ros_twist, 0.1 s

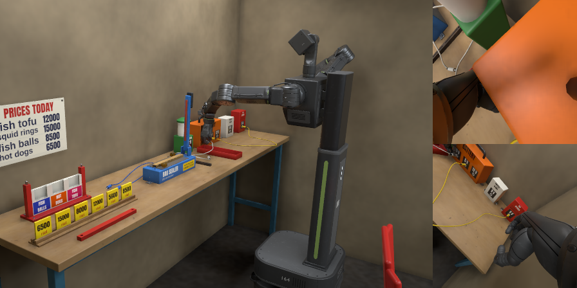R 319 -447 211, 0 0 -100, 98 18 0, 17, tips 14 19 90, 14 60 91, 5 37 62, -8 34 55, -18 33 50. L 600 56 45, 5 -56 -82, 1 -82 57, 7, tips 10 -29 104, 18 -49 105, 5 -49 105, -9 -36 47, -18 -36 43. Base. Camera -554 1970 627, 48 -84 -26, -86 -50 4

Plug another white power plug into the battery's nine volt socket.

right_twist: {linear: {x: 0.000, y: 0.000, z: 0.000}, angular: {x: 0.00, y: 0.00, z: 0.00}}
right_gripper: {position: 0.017}
right_thumb: {thumb_x: 0.000, thumb_y: 0.000, thumb_z: 0.000}
right_index: {index_x: 0.000, index_y: 0.000, index_z: 0.000}
right_middle: {middle_x: 0.000, middle_y: 0.000, middle_z: 0.000}
right_ring: {ring_x: 0.000, ring_y: 0.000, ring_z: 0.000}
right_little: {little_x: 0.000, little_y: 0.000, little_z: 0.000}
left_twist: {linear: {x: 0.012, y: 0.002, z: 0.002}, angular: {x: 0.01, y: 0.03, z: 0.20}}
left_gripper: {position: 0.000}
left_thumb: {thumb_x: 0.000, thumb_y: 0.000, thumb_z: 0.000}
left_index: {index_x: 0.000, index_y: 0.000, index_z: 0.000}
left_middle: {middle_x: 0.000, middle_y: 0.000, middle_z: 0.000}
left_ring: {ring_x: 0.000, ring_y: 0.000, ring_z: 0.000}
left_little: {little_x: 0.000, little_y: 0.000, little_z: 0.000}
cmd_vel: {linear: {x: 0.000, y: 0.000}, angular: {z: 0.00}}
